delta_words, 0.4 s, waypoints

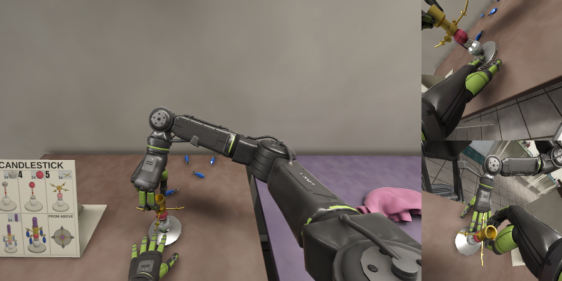R -147 462 367, 0 100 1, -36 1 -93, 28, tips 16 26 124, 24 68 125, 6 69 124, -10 40 61, -21 40 55. L -152 634 237, -9 99 6, 12 7 -99, 48, tips 69 -88 87, 34 -146 94, 6 -157 98, -23 -148 93, -49 -123 83. Base. Camera 624, 0 58 82, 100 0 0

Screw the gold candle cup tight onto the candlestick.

R down 1 cw 44 tipleft 1 close 15t501519495i499491498m500492498r500501495l500501497 L right 1 down 8 near 6 tipnear 3 close 15t500500500i501499498m501514514r500500500l500500498 B500500500
